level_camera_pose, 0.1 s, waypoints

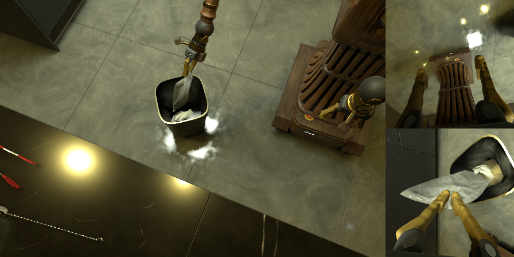R -105 1086 640, -40 77 -50, 47 64 61, 2. L 414 909 345, 0 100 0, -92 0 39, 100. Camera 1582, -7 94 34, 100 7 0
R474771410460577450547564561002 L604727336500600500408500539100

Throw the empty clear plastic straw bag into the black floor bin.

R473780410462577449547564561004 L603728336
